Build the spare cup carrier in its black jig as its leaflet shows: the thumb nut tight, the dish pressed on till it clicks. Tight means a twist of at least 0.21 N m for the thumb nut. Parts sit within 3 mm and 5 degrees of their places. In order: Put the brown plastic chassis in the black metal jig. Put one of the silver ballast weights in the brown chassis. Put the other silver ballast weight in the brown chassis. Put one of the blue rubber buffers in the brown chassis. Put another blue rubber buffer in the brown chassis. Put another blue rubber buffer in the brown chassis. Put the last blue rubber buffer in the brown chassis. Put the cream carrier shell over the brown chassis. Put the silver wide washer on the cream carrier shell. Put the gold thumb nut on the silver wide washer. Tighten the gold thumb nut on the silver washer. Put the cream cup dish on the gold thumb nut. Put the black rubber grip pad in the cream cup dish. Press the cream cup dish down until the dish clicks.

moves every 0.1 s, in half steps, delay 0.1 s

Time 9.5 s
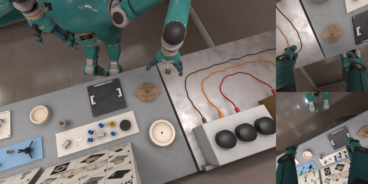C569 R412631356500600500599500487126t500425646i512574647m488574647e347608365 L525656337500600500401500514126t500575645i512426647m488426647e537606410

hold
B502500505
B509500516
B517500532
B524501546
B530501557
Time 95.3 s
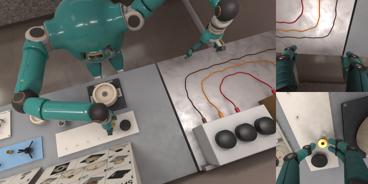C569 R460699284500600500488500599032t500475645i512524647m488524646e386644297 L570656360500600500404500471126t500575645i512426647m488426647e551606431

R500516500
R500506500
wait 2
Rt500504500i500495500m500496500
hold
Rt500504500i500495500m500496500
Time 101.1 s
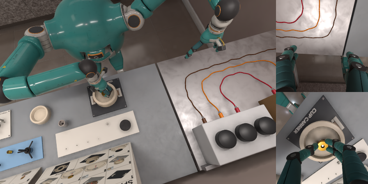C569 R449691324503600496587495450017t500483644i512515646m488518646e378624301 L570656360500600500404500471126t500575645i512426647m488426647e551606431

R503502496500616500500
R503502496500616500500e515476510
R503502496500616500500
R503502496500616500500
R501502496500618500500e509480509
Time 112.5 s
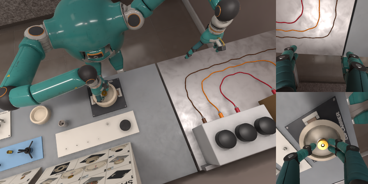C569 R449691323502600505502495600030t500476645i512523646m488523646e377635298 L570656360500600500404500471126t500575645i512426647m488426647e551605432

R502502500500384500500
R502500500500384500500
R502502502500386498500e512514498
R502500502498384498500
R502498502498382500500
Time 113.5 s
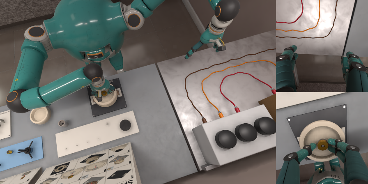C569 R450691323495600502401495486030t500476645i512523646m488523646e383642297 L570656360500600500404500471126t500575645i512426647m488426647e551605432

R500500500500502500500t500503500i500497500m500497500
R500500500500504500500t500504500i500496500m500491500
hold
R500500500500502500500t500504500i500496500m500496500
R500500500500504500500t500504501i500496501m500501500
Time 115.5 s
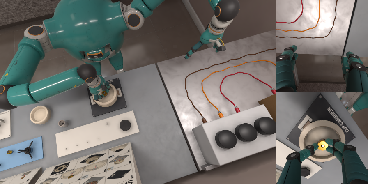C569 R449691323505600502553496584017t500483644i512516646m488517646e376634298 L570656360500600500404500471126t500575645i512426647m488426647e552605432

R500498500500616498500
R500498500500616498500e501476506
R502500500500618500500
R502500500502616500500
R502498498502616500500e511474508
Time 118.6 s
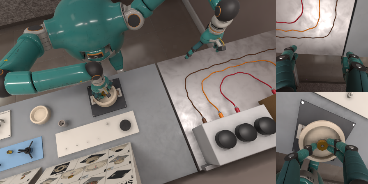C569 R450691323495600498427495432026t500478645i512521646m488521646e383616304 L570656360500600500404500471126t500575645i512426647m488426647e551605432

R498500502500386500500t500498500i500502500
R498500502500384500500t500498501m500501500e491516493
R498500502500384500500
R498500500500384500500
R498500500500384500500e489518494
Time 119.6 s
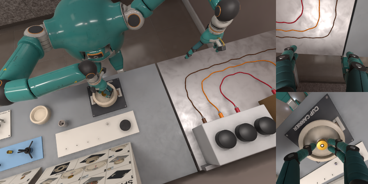C569 R449691323504600496598495479031t500475646i512523646m488523647e377627300 L570656360500600500404500471126t500575645i512426647m488426647e551605432

R500500498500384502500e495518495
R500500498500384500500
R500500498500384500500
R500500498498384500500e503518496
R502500500498382500500
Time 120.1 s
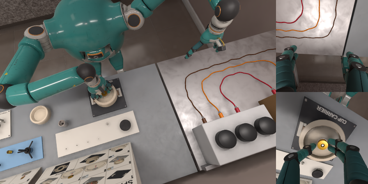C569 R449691323505600502563495578031t500475646i512523646m488523647e375633298 L570656360500600500404500471126t500575645i512426647m488426647e551605432

R502500500500384500500
R502500498500386500500e514514498
R502500498498384500500
R502500500498384500500
R502502502500384500500
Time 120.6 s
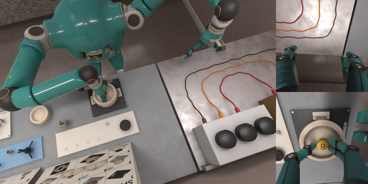C569 R450691323501600505459496591031t500475646i512523646m488523647e378637297 L570656360500600500404500471126t500575645i512426647m488426647e551605432

R502500502500384500500e516512498
R502500500498382500500
R502500502498384500500e516504500
R502500502500392500500
R500500500500432500500
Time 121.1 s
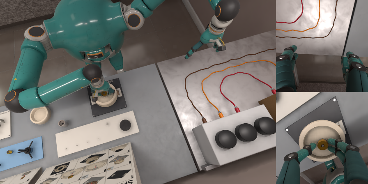C569 R450691323496600503400496505031t500475646i512523646m488523647e382641297 L570656360500600500404500471126t500575645i512426647m488426647e551605432

hold
hold
R500500502500500500500
Rt500504500i500497500m500496500
Rt500505500i500496500m500495500
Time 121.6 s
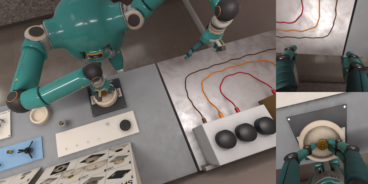C569 R450691323495600502401496485030t500475646i512523646m488523647e383642297 L570656360500600500404500471126t500575645i512426647m488426647e552605432

R500500500500502500500t500505500
R500500500500504500500t500505500i500496500m500495500
R500500500500504500500t500505500i500496501m500495500
R500500500500504500500t500500499m500499500
Rt500507497i500496498m500495498
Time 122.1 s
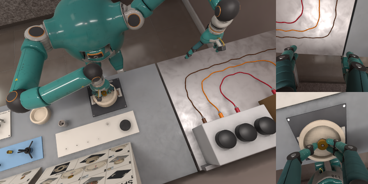C569 R450691323495600502401496488021t500481646i512519647m488518647e383642297 L570656360500600500404500471126t500575645i512426647m488426647e552605432

R500502500500502500500t500518492i500488495m500487495
R500500500500512500500t500528486i500481491m500479491
R500500498500552500500t500528486i500480492m500479491
R500500498500592500500m500479491
R498498498500610500500i500480492e488482502
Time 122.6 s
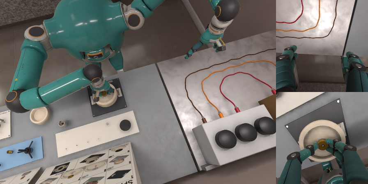C569 R450691323496600503401496515017t500483645i512517646m488517646e383642297 L570656360500600500404500471126t500575645i512426647m488426647e552605432

R498500498500616500500
R498500500500618500500t500526487
R498498500500616500500e484484502
R498500500500616500500
R498500500500616500500
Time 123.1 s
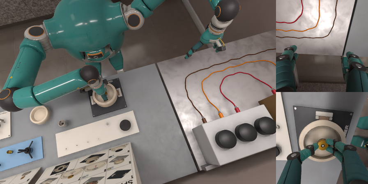C569 R450691323501600505468496595017t500483645i512517646m488517646e379638297 L570656360500600500404500471126t500575645i512426647m488426647e551605432

R500498502500616500500e491478505
R500500502500616500500
R500500502500616500500
R500498502500616498500e495476505
R500500502500616498500
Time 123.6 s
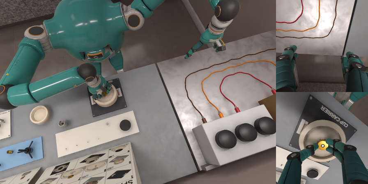C569 R449692323505600501570496571017t500483645i512517646m488517646e376633298 L570656360500600500404500471126t500575645i512426647m488426647e551605431

R502500500500616500500
R502498500502616500500e509480505
R502500500500618500500
R502500500500616500500
R502500500500616500500e515474508
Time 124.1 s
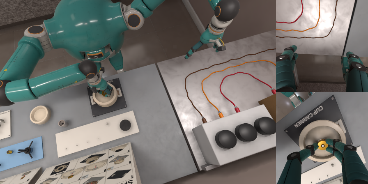C569 R449692323503600496595496469017t500483645i512517646m488517646e378627300 L570656360500600500404500471126t500575645i512426647m488426647e551605432

R502500500500616500500
R502500498500616500500
R502500498500616500500
R502500498500616500500e511480508
R503500496500616500500
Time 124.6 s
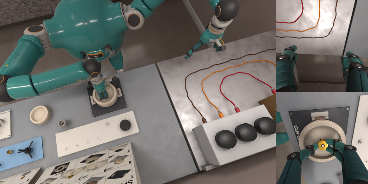C569 R450692324498600495516496401017t500483645i512517646m488517646e381622301 L570656360500600500404500471126t500575645i512426647m488426647e551605432

R501500496498616500500e507478509
R501500496498616500500
R501500496500608500500
R501500496500570500500t500525488
hold
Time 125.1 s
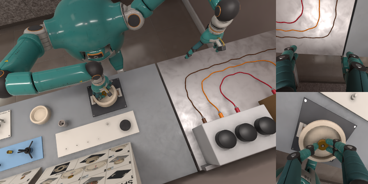C569 R450692324495600499424495435017t500483645i512517646m488517646e383617303 L570656360500600500404500471126t500575645i512426647m488426647e551605432

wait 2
Rt500513495i500490496m500489496
R498500498500496500500t500501500i500499500m500499500
Rt500499500i500501500m500501500
R500500498500496500500t500498500i500503500m500503500e500494502
R500500500500496500500t500497499i500504500m500504500
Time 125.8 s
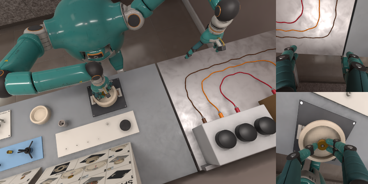C569 R450691323495600499422495438020t500481646i512518646m488518647e383617303 L570656360500600500404500471126t500575645i512426647m488426647e551605432

R500500500500488500500i500504500m500504500
R498502500500448500500t500498499
R498500502500408500500t500498500m500502500
R498500502500388500500i500501500e495516493
R500500502500384500500m500501500
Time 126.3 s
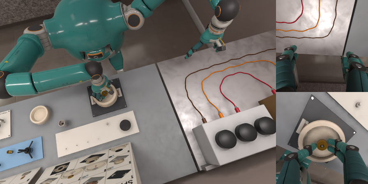C569 R450692323496600497450495413028t500477645i512522646m488522647e383618303 L570656360500600500404500471126t500575645i512426647m488426647e551605432

R498500502500384500500t500499501i500501500
R498500500500384500500e489516494
R498500498500384500500
R498500500500384502500
R498500500500384500500
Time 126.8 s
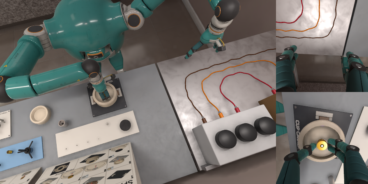C569 R449692323500600495555495417030t500476646i512523646m488523647e380623301 L570656360500600500404500471126t500575645i512426647m488426647e551605432

R498500498500384500500e485520494
R500500498500384500500
R500500498500384500500
R500500498500384500500e491520495
R500500498498384500500
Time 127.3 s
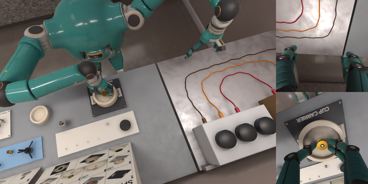C569 R449692323505600498599496512030t500476646i512523646m488523647e377630299 L570656360500600500404500471126t500575645i512426647m488426647e551605432

R500500498498384500500e497518495
R500502498500392500500
R502500500500434500500
R500502500500476502500
Rt500499500
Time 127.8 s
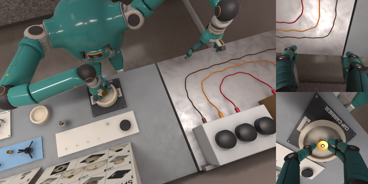C569 R449692323505600502549496587030t500476646i512523646m488523647e376634298 L570656360500600500404500471126t500575645i512426647m488426647e552605432

hold
Rt500504500i500496500m500496500
R500498502500502500500t500505500m500495500
R498498502500504500500t500505500i500496500m500495500
Rt500505500i500496500m500495500
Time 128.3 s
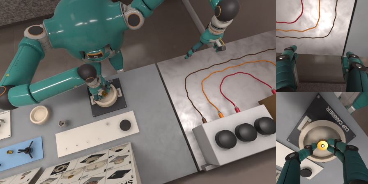C569 R449691323504600502548496588024t500479646i512520646m488520647e376634298 L570656360500600500404500471126t500575645i512426647m488426647e552605432

R500500500500502500500t500501500i500496500m500499500
R500500500500504500500i500496501
Rt500506498i500497499m500495498
R500500500500502500500t500518493i500489496m500486495
R500500500500510500500t500523489i500485493m500482493
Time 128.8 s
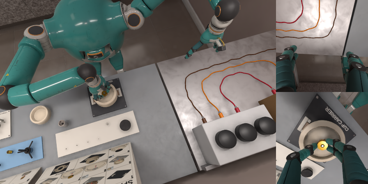C569 R449691323504600502550496586021t500480646i512517647m488519647e376634298 L570656360500600500404500471126t500575645i512426647m488426647e552605432

R500500500500550500500t500521491i500486494m500483494e499484504
R500500502500590500500m500484494
R498500502500608500500t500519492
R500500502500612500500t500520491i500486494m500483494
R500500502500612500500t500523490i500483494m500481493e505478505
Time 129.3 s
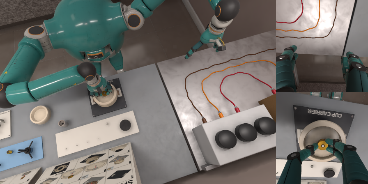C569 R449692323505600499593496535018t500482645i512517646m488518646e376631299 L570656360500600500404500471126t500575645i512426647m488426647e551605432

R500500500500612500500t500525488i500481493m500479492
R500500500502612500500t500526487i500481492m500478491e511476508
R502500500502614498500
R502500500500614500500t500525488m500479492
R500500500500610500500
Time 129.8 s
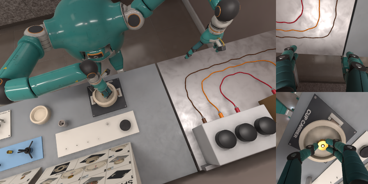C569 R449692324502600496576496435017t500483645i512517646m488517646e378625300 L570656360500600500404500471126t500575645i512426647m488426647e551605431

R500500498500604500500e509480507
R500500498500598500500
R500500498500596500500
R500500498502594500500e507482507
R500500498502592500500t500524488i500482492m500481492
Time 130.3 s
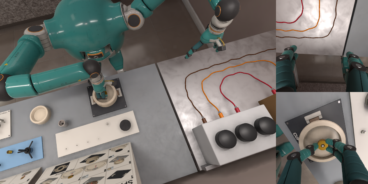C569 R449692324498600496491496400017t500483645i512517646m488517646e381621302 L570656360500600500404500471126t500575645i512426647m488426647e551605432

R500500498500594500500
R500500498500594500500
R498500498500588500500
R498500498500554500500e499486506
R496500501500518500500t500525488i500486494m500479491
